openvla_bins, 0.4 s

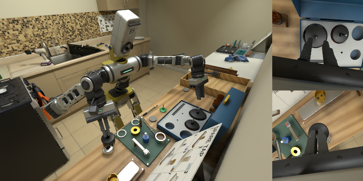R -120 170 512, 19 95 25, -91 27 -31, 5. L 374 35 738, 25 93 27, -81 36 -46, 25. Base. Camera 622, -6 -84 -55

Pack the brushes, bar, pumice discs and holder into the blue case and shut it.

197 109 146 125 104 111 0 128 128 128 128 128 128 57 128 128 128
